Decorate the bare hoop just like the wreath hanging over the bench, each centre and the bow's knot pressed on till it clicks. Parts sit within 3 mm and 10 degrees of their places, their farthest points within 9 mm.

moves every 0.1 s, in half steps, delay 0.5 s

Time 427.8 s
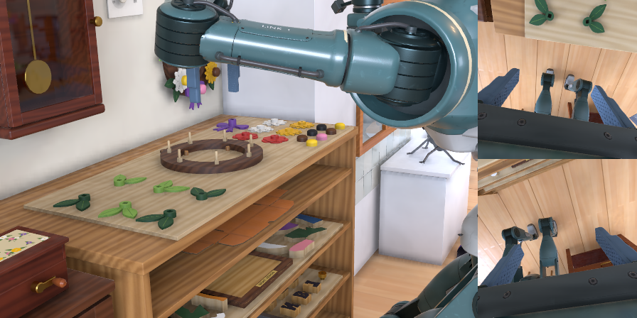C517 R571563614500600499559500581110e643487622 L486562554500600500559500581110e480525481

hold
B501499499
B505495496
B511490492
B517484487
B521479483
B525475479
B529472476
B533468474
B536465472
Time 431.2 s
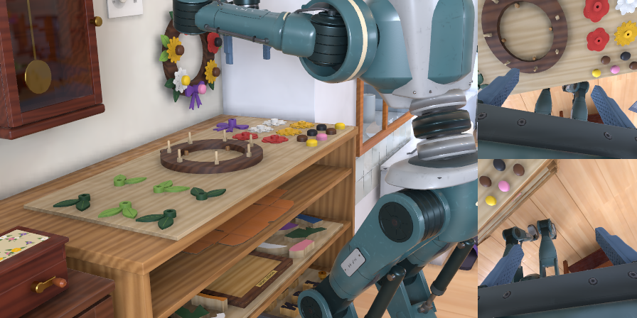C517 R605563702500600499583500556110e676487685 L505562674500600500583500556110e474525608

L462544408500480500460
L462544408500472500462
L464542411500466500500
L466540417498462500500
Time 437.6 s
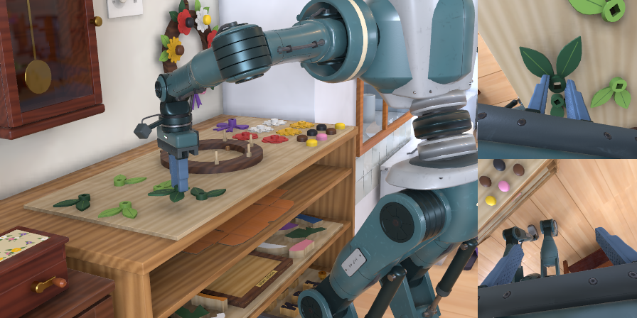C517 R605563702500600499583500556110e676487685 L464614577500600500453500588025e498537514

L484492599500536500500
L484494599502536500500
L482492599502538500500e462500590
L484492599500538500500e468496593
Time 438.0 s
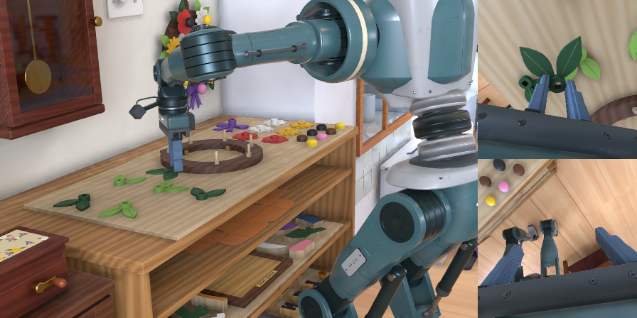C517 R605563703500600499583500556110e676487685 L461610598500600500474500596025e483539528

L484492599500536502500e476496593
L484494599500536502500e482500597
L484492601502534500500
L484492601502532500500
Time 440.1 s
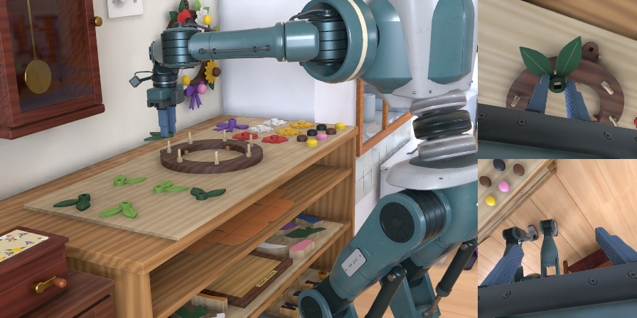C517 R605563703500600499583500556110e676487685 L450608667500600500545500589025e469543595

hold
hold
hold
L500502500500500500510
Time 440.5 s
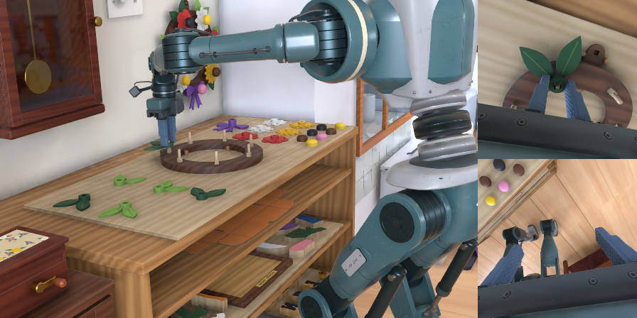C517 R605563703500600499583500556110e676487685 L449615666501600500546500589025e469546596

L500502500500500500506
hold
hold
L500490500500500500509
L500470500
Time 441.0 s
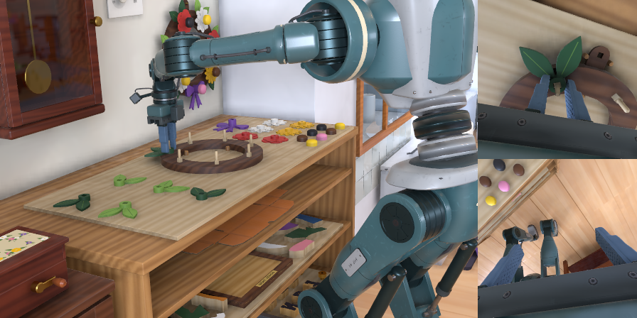C517 R605563702500600499583500556110e676487685 L449618666501600500546500589025e469547596

L496440496502498502500
L491416484
L478414461502496502500
Re502500500 L463438434502494504500e489468432
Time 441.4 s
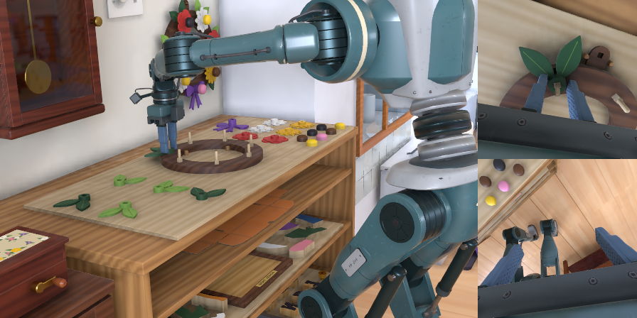C517 R605563702500600499583500556110e676487685 L449619666501600500546500589031e469547596

L452470412502492506500
L448498402502492506500
L446514400502492506500
L446518400502492506500
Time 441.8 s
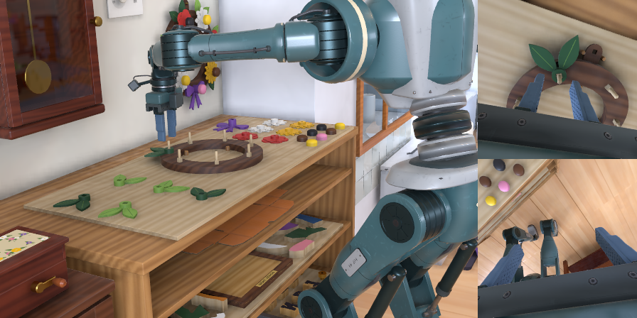C517 R605563703500600499583500556110e676487685 L448607665500600501545500589040e468543593

L448518400502492506500
L448516400502492506500
L446516400502492508500
L446518400502492508500
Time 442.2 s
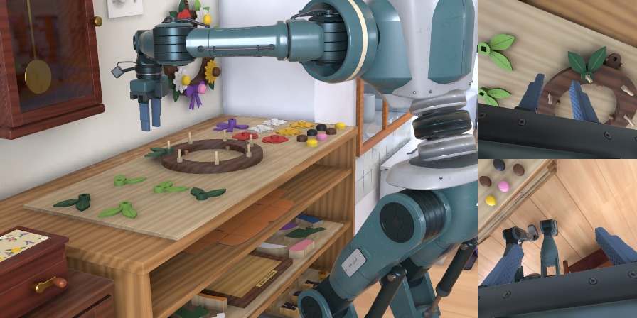C517 R605563702500600499583500556110e676487686 L439599648496600503541499591040e466539576

L446518400502492508500
L446518400500492506500
L448522400500492506500
L450528404500494504500
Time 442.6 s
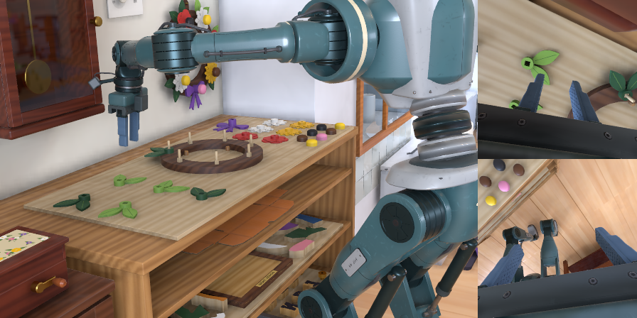C517 R605563702500600499583500556110e676487686 L428603627491600504535499594040e468540559

L461534424500496502500
L478538455
L491532480
hold
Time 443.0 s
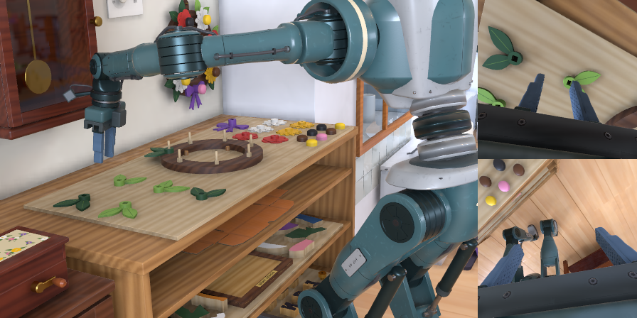C517 R605563702500600499583500556110e676487686 L417607605486599505530499596040e473541546

hold
hold
L500518502
L502534502500500502500
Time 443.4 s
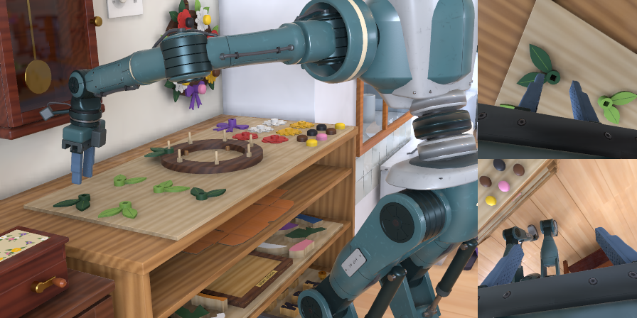C517 R605563702500600499583500556110e676487685 L408614590484599505526499596040e475541542

L502536502
L500524500
L500512500
hold
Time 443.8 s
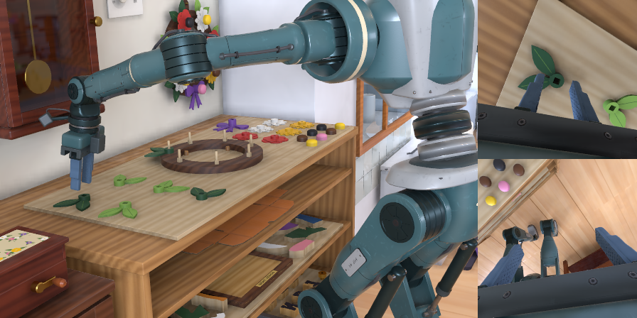C517 R605563703500600499583500556110e676487685 L408616589484599505526499596040e474542542

hold
L500500500500500500460
hold
hold
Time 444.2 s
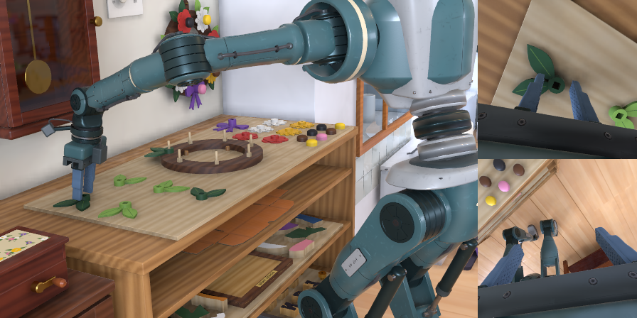C517 R605563702500600499583500556110e676487685 L408622589483598505526500596040e474543544

hold
hold
hold
hold
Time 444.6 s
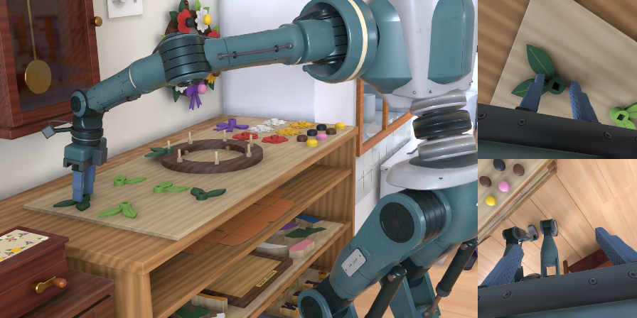C517 R605563703500600499583500556110e676487686 L408623589483598505526500596034e474543544

hold
L500484500
L506466504
L525450517500498500500
L547446530500494500500
L566456543500488500500
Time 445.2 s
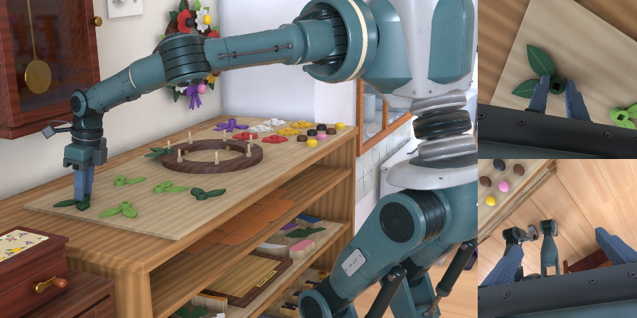C517 R605563702500600499583500556110e676487686 L408623589483598505526500596025e474543544

L580472551500482500500
L586484554500478498500
L586490554500476498500
L586492556502476500500
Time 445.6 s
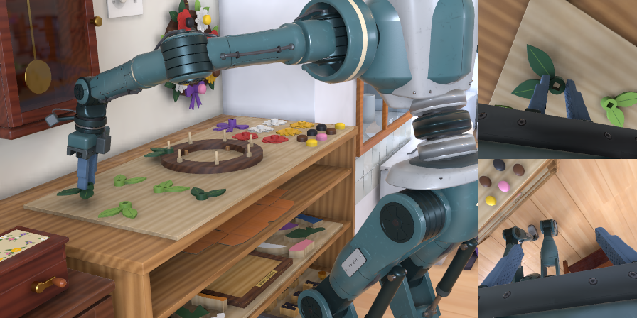C517 R605563702500600499583500556110e676487686 L412615592483598505525500597025e475541541

L588492556502474500500
L588492556500474498500
Re502500500 L588492554500474498500e482498537
L586492554500474498500
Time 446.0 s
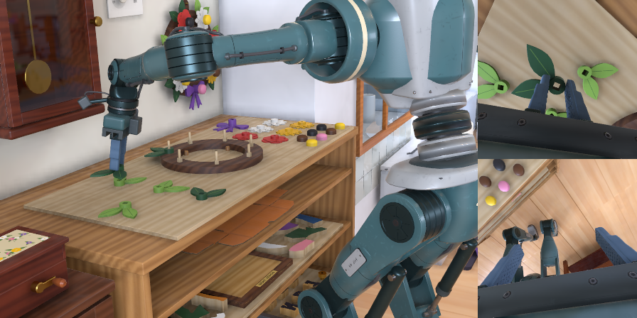C517 R605563703500600499583500556110e676487685 L429609602482598502512500599025e477540538

L586490556502474500500
L588494554500476500500
L586492554500478500500
L586496554500482498500
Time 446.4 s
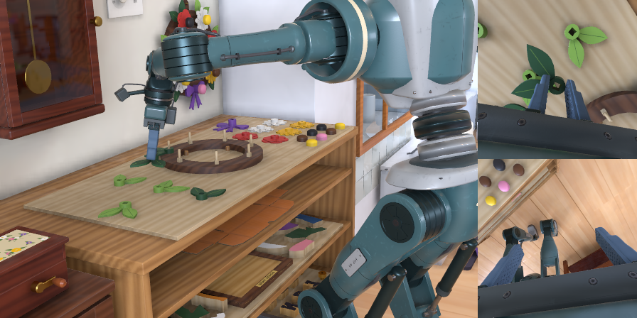C517 R605563702500600499583500556110e676487685 L447608614482598499494500600025e475541541

L580500551500488498500
L558508538e488498557
L535512523e495500534
L514508509e499502516
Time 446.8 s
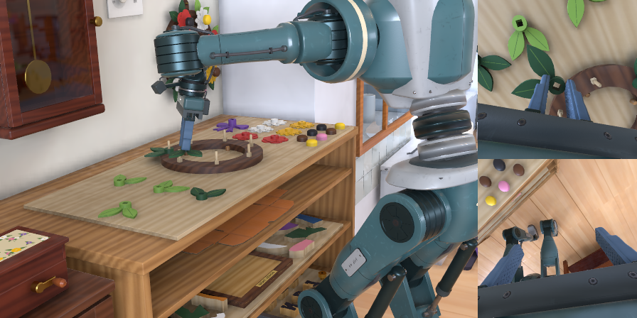C517 R605563702500600499583500556110e676487686 L466606625482598496476500597025e470541552

L504504502
hold
hold
hold
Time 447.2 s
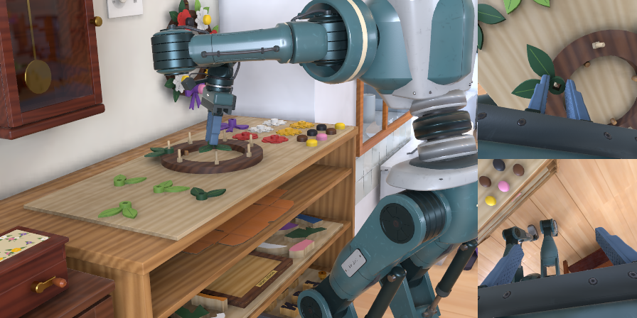C517 R605563703500600499583500556110e676487685 L480606635483598494469500595025e467541566

hold
L500506498
L498516498
L498530498
L500540500
L502546500
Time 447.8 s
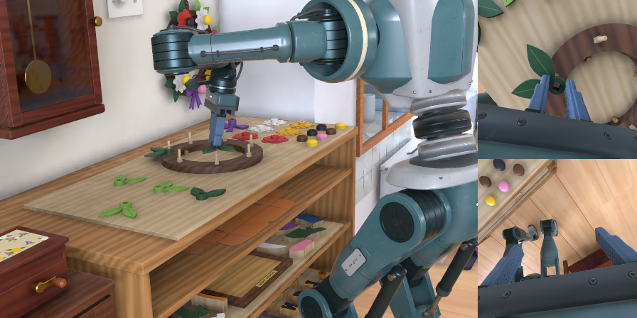C517 R605563702500600499583500556110e676487686 L482607635483598495469500595025e467542568

L500542500
L500526500
hold
hold
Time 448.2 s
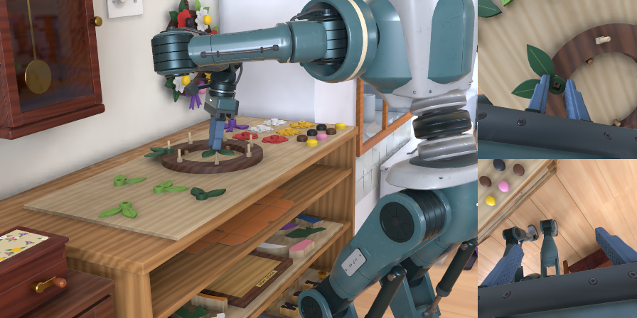C517 R605563702500600499583500556110e676487686 L481610635483598494469500595025e467543568

L500502500500498500510
L500502500500498500507
hold
hold
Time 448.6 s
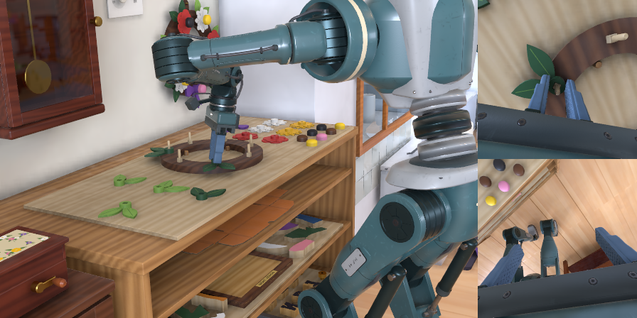C517 R605563702500600499583500556110e676487686 L481618635483598494469500595025e467546569

L500498500502500500509
L500484500
L498464500
L494436494
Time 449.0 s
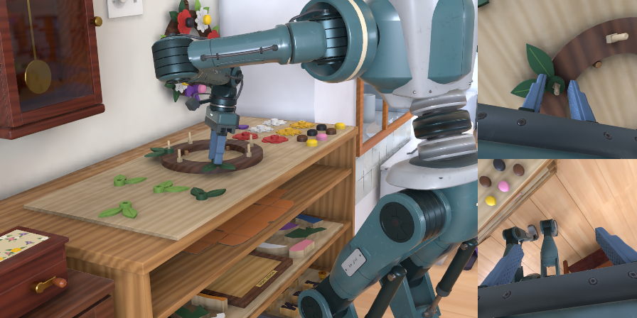C517 R605563703500600499583500556110e676487686 L481618635483598494468500595033e467546570

L487418485500500498500
L472426465500500496500
L458448444500500496500
L447480428502500494500
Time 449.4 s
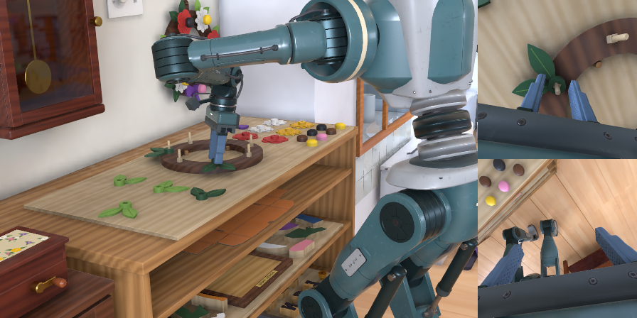C517 R605563703500600499583500556110e676487686 L481617635483598495468500595041e467545569

L441504422502500492500
L438520419502500492500
L439522421502500494500
L439524421502500494500
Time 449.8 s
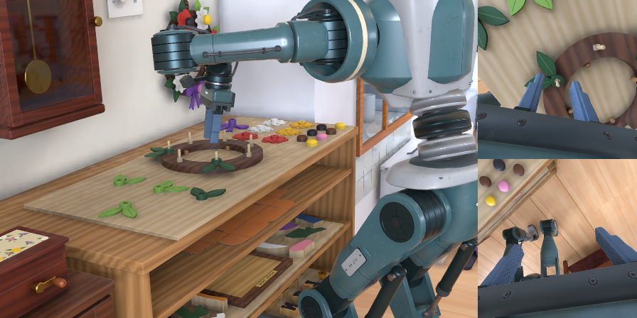C517 R605563703500600499583500556110e676487686 L478603631484599495468500595041e468541562

L439524421502500494500
L438524419502500494500
L438522419502500494500e530502459
Re502506500 L441522420502500492500e527506467
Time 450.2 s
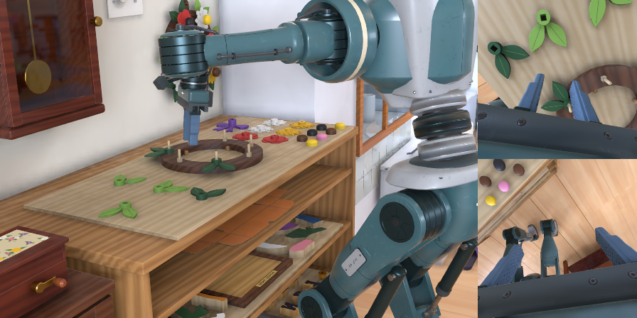C517 R605563702500600499583500556110e676487686 L466602616490599497469500595041e474540543

L441522420502500494500
L439524423502500496500
L443530426
L458528446
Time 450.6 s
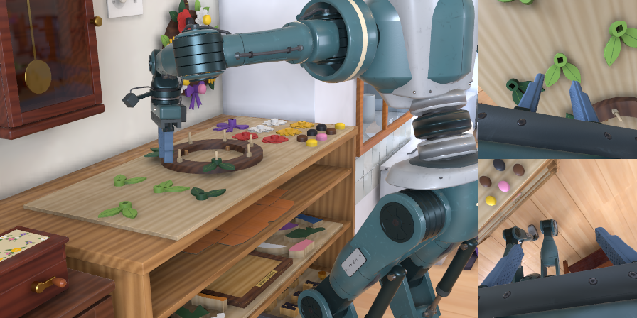C517 R605563702500600499583500556110e676487686 L453607598495600499468500595041e482539530

L477524469500500500500
L491514486
hold
L500500500
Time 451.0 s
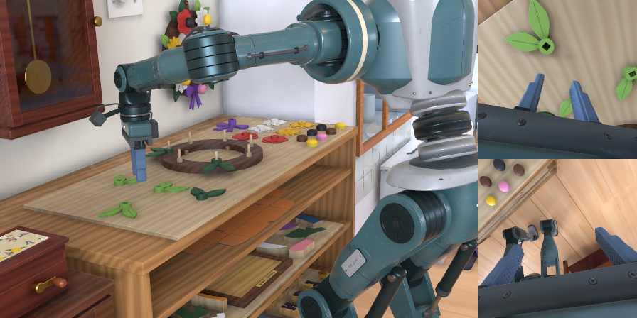C517 R605563702500600499583500556110e676488686 L440612582500600501468499595041e487539525

hold
L500504502
L500516502
L500530502
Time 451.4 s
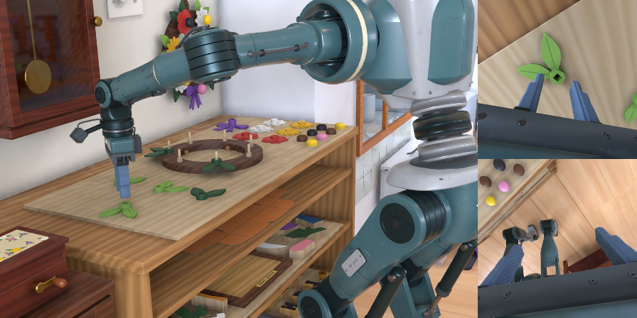C517 R605563702500600499583500556110e676488686 L434617574500600501468499595041e487539524

L502532502
L502526500
L500514500
hold
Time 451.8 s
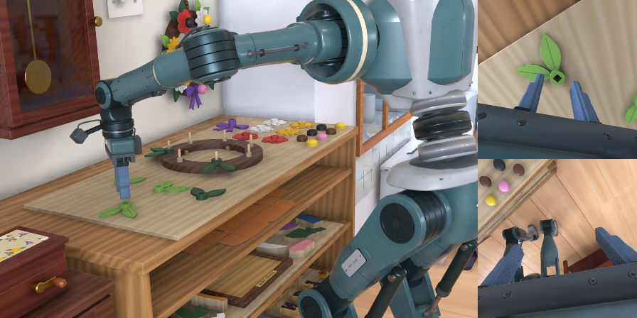C517 R605563702500600499583500556110e676488686 L434617574500600501468499595041e487539525

hold
L500500500500500500460
hold
hold
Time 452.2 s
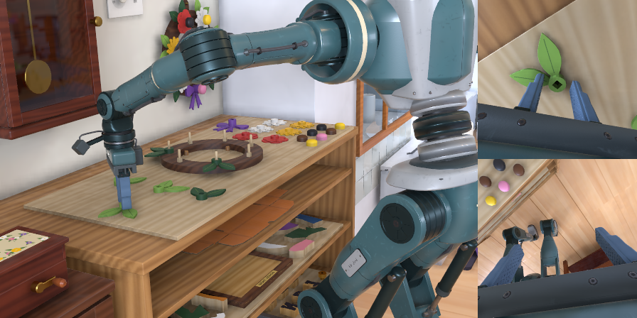C517 R605563703500600499583500556110e676488686 L435623574500600501468499595041e485539526

hold
hold
hold
hold
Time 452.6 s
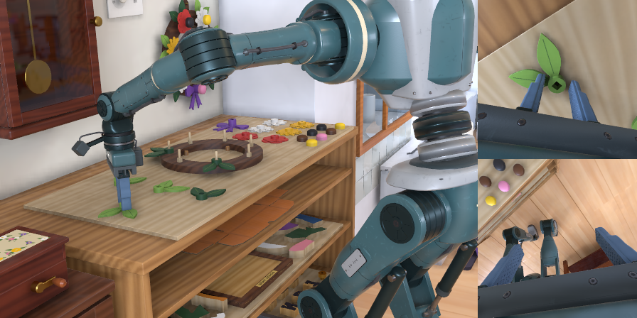C517 R605563703500600499583500556110e676488686 L434623574500600501468499595033e485539526

hold
L502480502
L504460508
L512446536500506500500
L521444567500512500500
L530456593498520500500
L536474603498526500500
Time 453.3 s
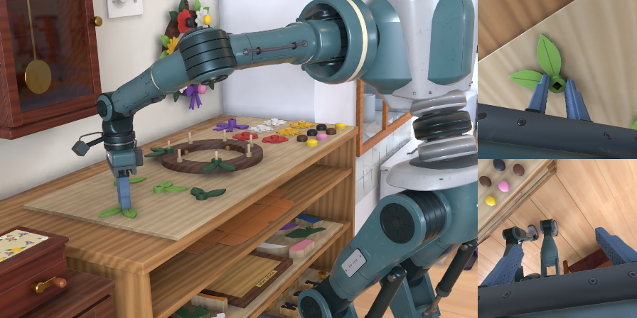C517 R605563703500600499583500556110e676488686 L434623574500600501468499595024e485539526

L539486606500530500500
L539488606502532498500
L537490609502532498500e461504566
Re500494500 L537490609500532500500e461498576
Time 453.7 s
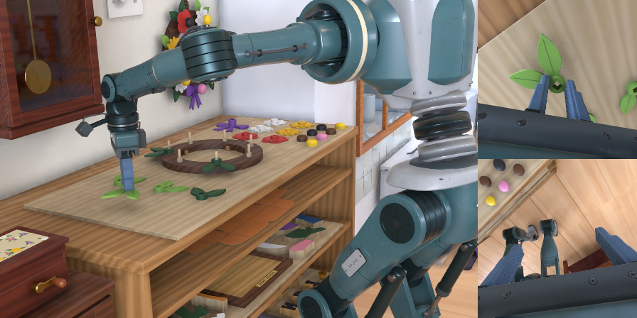C517 R605563702500600499583500556110e676488686 L437613581500600501472499596024e485539526

L537490609500532500500e463496582
L537488609500532500500
L538492604500526500500
L536496599502518500500
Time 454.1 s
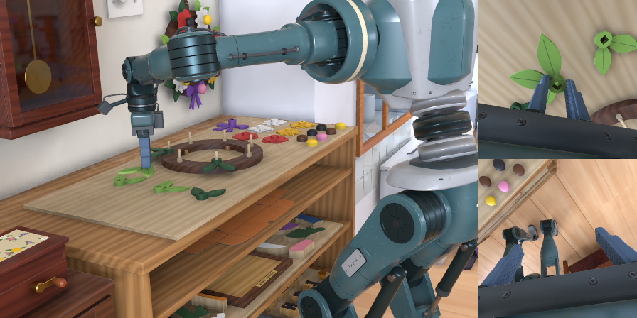C517 R605563702500600499583500556110e676488686 L445609603500600500493500600024e477540537

L525504573
L516512545500502500500
L507510520
hold
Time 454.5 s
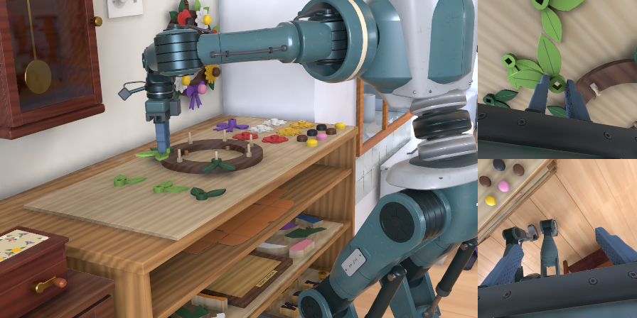C517 R605563702500600499583500556110e676487686 L453606626500600500517500599024e470540554

L500500500502500500500
hold
hold
L498506500
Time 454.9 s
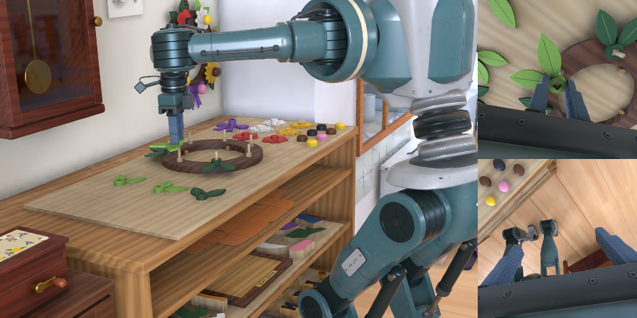C517 R605563703500600499583500556110e676487686 L458607642500600500525500597024e467541569

L498514500
L500528500
L500540500
L500546500
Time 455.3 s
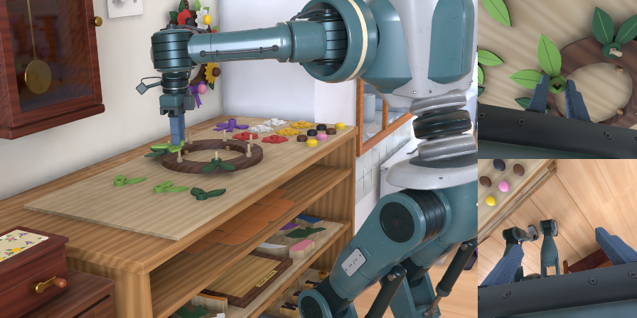C517 R605563702500600499583500556110e676487686 L459608643500600500525499597024e467541569

L500542500
L500526500
hold
hold
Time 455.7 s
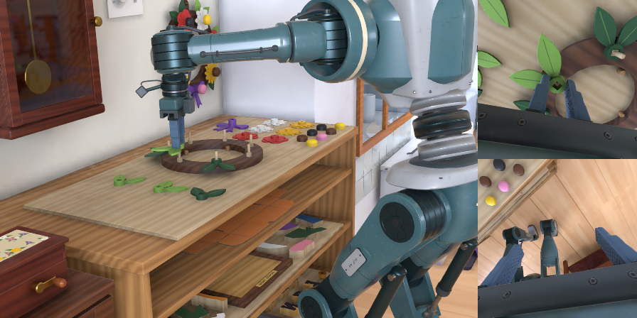C517 R605563702500600499583500556110e676487686 L458611643500600500525500597024e467542570

L500500500500500500510
L500500500500500500507
hold
hold
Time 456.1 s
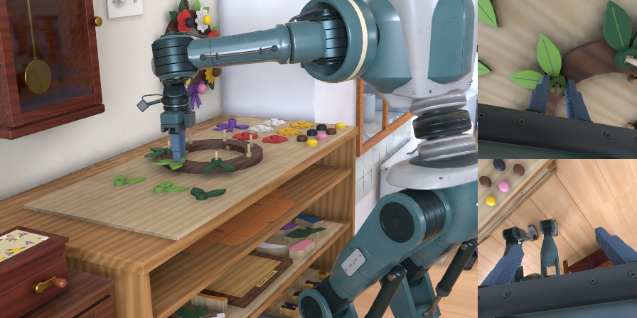C517 R605563703500600499583500556110e676487686 L458619643500600500525500597025e467545571

L500498500500500500509
L500484500
L498466498
L492444494500500502500e499474486
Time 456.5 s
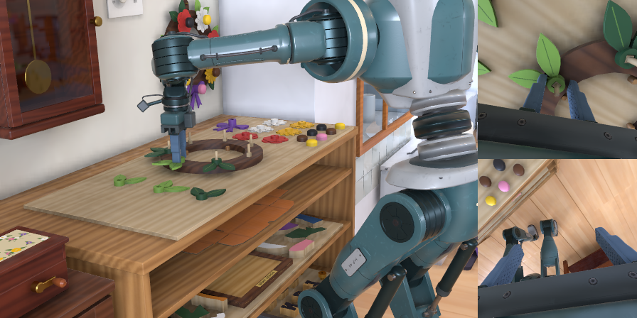C517 R605563703500600499583500556110e676487686 L458619643500600500525500597033e467545571

L481434485500500504500
L465444471502500506500
L446468458502500508500
L432496447502500510500
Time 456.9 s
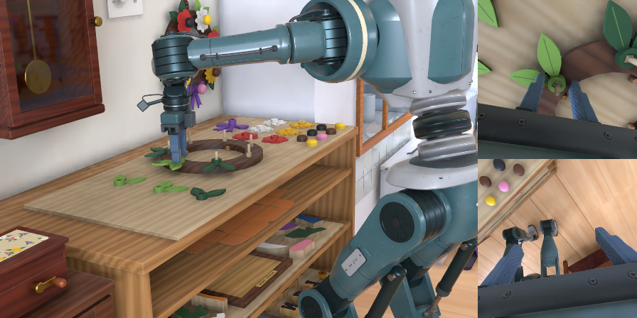C517 R605563703500600499583500556110e676487686 L458618643500600500525500597041e467545571

L423516439503500512500
L421526435503500512500
L421528435503498512500
L423532437503498512500
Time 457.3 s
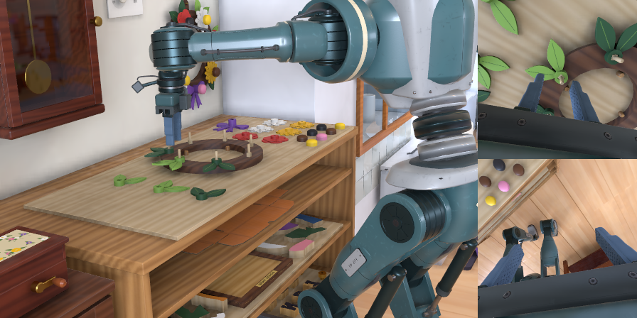C517 R605563703500600499583500556110e676487686 L455606640497600501525500597041e467540566

L430534443502500510500
L450532458
L473526475
L490516490
